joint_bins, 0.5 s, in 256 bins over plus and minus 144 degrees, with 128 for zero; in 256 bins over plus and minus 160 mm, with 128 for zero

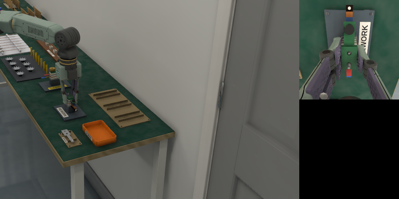R joints -50 109 82 115 70 89 -152, 645 -80 62, 0 0 -100, -100 8 0, 22. Torso joints 563. Camera -10 -1458 867, 53 71 -47, 82 -58 6

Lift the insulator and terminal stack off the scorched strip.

128 130 126 126 125 130 129 30 128
